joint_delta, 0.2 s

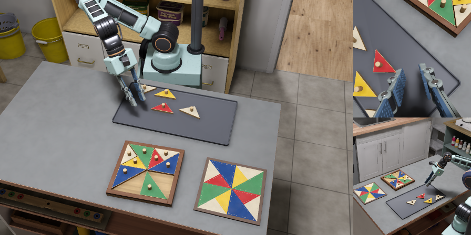R joints 96 61 117 115 137 -72 -21, 428 -68 87, 32 35 -88, 76 -65 1, 30. Torso joints 138. Camera 1375 163 1074, -66 -6 -75, -8 100 -1

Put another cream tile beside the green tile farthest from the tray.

R560543557555528456462500
